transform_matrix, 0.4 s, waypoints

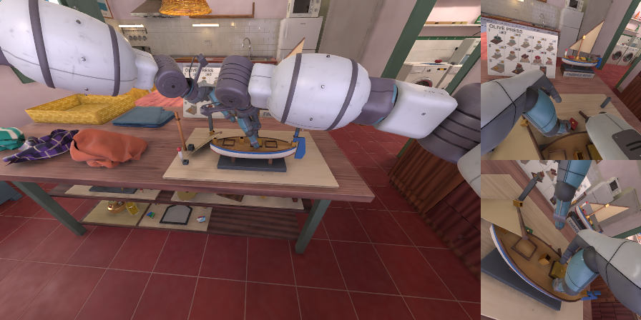R 780 -14 119, 3 -33 -94, 100 -4 5, 24, tips 20 27 153, 22 87 155, 9 55 82. L 863 82 178, 6 -67 -74, -100 -9 0, 31, tips 22 -22 153, 22 -93 154, 8 -54 93. Base. Camera 267 6 411, 79 6 -61, 7 -100 0
right matrix: 0.049 0.998 0.031 0.780 0.942 -0.036 -0.335 -0.014 -0.333 0.045 -0.942 0.119; gripper: 0.024; thumb: 0.020 0.027 0.153; index: 0.022 0.087 0.155; middle: 0.009 0.055 0.082
left matrix: 0.066 -0.996 0.063 0.863 -0.738 -0.091 -0.668 0.082 0.671 -0.002 -0.741 0.178; gripper: 0.031; thumb: 0.022 -0.022 0.153; index: 0.022 -0.093 0.154; middle: 0.008 -0.054 0.093
base: 0.000 0.000 0.000

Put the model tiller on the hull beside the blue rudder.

right matrix: 0.049 0.998 0.031 0.780 0.942 -0.036 -0.335 -0.014 -0.333 0.046 -0.942 0.125; gripper: 0.029; thumb: 0.021 0.023 0.153; index: 0.022 0.091 0.155; middle: 0.008 0.054 0.092
left thumb: 0.022 -0.023 0.153
